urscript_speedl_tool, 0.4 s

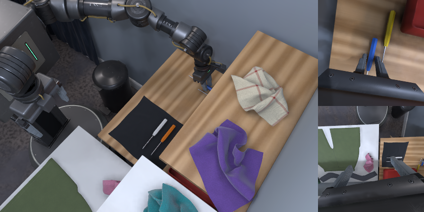R -313 635 313, 0 100 0, 45 0 90, 110. L 195 1025 643, 24 95 -19, -63 0 -78, 26. Base. Camera 1842, -2 88 47, 100 3 0

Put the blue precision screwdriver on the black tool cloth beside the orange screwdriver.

speedl(in_tool([0.000, 0.000, 0.000, 0.00, 0.00, 0.00]), a=5) # right
rq_move(0) # right
speedl(in_tool([-0.001, 0.001, 0.000, 0.00, 0.00, 0.00]), a=5) # left
rq_move(209) # left
set_base([0.000, 0.000, 0.000])
